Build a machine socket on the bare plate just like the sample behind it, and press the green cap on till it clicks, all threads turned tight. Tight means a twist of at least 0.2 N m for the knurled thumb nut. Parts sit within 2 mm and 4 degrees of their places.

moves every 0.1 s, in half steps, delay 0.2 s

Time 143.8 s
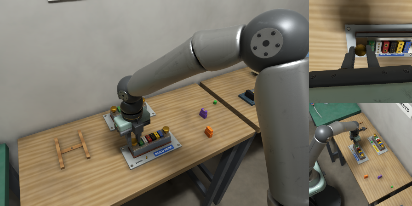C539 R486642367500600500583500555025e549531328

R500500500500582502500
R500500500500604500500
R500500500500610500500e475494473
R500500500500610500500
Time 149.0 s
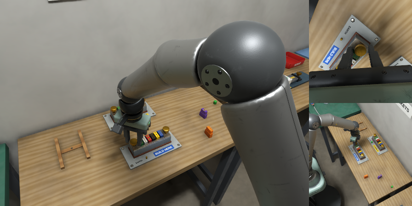C539 R486642367500600501400500499035e529529308

R500500500500390500500e516500514
R500500500500390500500
R500500500500390498500
R502500502500392498500
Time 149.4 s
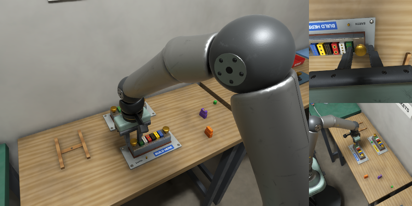C539 R486642366500600500427500432035e533529311

R500500500500392500500
R500500498500390500500
R500500500500390500500
R500500500498390500500
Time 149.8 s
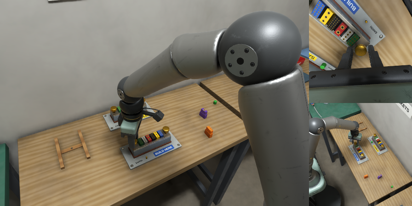C539 R486642366500600501514501401035e538528316

R500500500500390500500
R500500500500390500500
R500500500500392500500
R500500500500392500500
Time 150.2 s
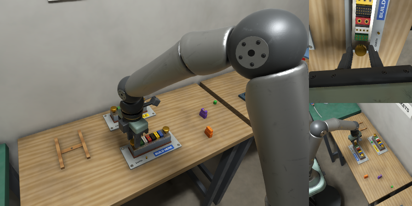C539 R486642366500600500577500436035e542529320

R500500498500390500500
R500502500500390500500
R500502500500390500500
R500500500500408500500e514504514
